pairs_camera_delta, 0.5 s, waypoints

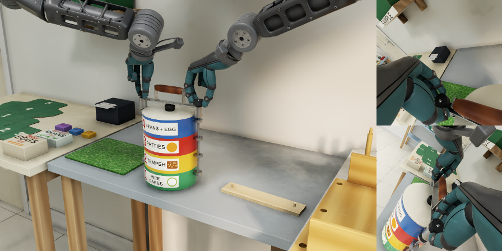R 29 -66 1056, -9 91 41, -72 -35 60, 24, tips 15 27 124, 24 66 126, 6 66 126, -10 40 66. L -125 -95 1139, -4 90 44, 31 43 -85, 24, tips 15 -27 125, 24 -65 126, 6 -66 125, -10 -40 66. Base. Camera 1294, 0 -95 -33

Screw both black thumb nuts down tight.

R: position x=+0 y=+0 z=+0 rotation rx=+0.0 ry=+10.5 rz=+3.6 grip=-19 thumb thumb_x=+3 thumb_y=+28 thumb_z=-10 index index_x=-2 index_y=-15 index_z=-5 middle middle_x=-1 middle_y=-15 middle_z=-7 ring ring_x=+0 ring_y=+1 ring_z=-5 | L: position x=+0 y=+0 z=+0 rotation rx=+0.4 ry=+10.5 rz=+3.6 grip=-19 thumb thumb_x=+3 thumb_y=-27 thumb_z=-9 index index_x=-2 index_y=+16 index_z=-5 middle middle_x=-1 middle_y=+13 middle_z=-5 ring ring_x=+0 ring_y=+0 ring_z=-5 | base forward=+0 left=+0 turn_left=+0.0
